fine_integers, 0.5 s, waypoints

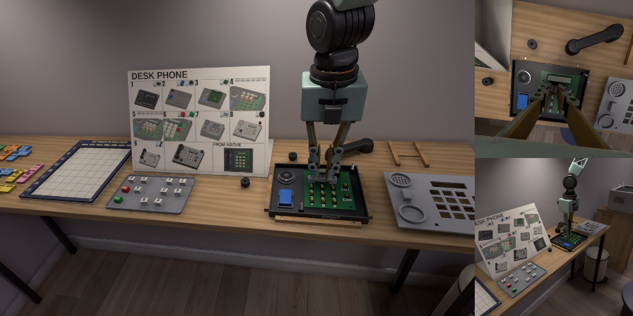R 413 -626 58, 0 0 -100, -100 0 0, 17. Camera 480 -83 520, 21 -77 -61, -98 -18 -11
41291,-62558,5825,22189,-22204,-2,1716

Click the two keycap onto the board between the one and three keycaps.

41238,-62493,5979,22166,-22198,27,3217
